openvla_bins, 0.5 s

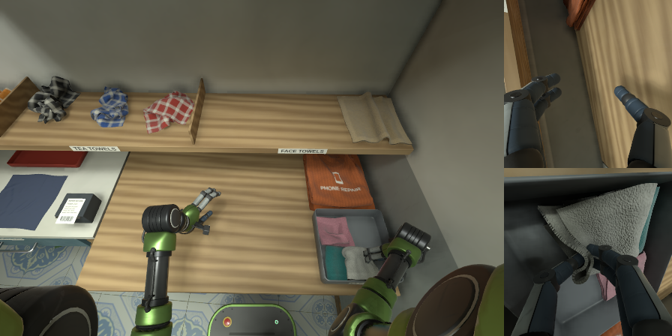R 450 344 882, -41 50 76, -91 -29 -30, 0, tips 0 -10 146, 12 6 147, -12 8 148. L -142 126 815, 50 -29 82, -28 83 47, 79, tips 0 49 146, 12 -48 147, -12 -47 147. Base. Head 0 54. Camera 968, 0 -58 -81

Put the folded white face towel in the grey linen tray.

131 131 134 126 142 119 0 128 128 128 128 128 128 128 128 128 128 128 128 128 128 128 161 128 128 128 128 128 128 128 128 128 128 128 128 128 128
